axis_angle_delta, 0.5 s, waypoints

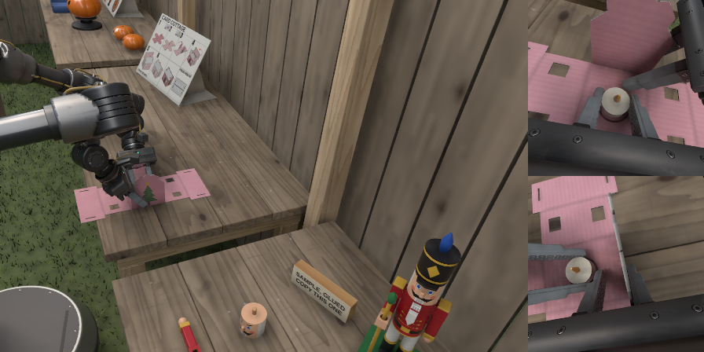R 476 5 21, 56 11 -82, 22 -98 2, 31. L 484 59 20, 17 -75 -64, -98 -21 0, 36. Base. Camera 513 -1007 819, 25 78 -57, 97 -24 10

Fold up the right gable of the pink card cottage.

right position: 0.1 0.1 -1.1; rotation: 0.30 0.82 0.49 0.1; gripper: 3.1
left position: 0.0 0.0 -0.5; rotation: 1.00 0.02 0.07 0.7; gripper: 2.7
base: 0.0 0.0 0.0
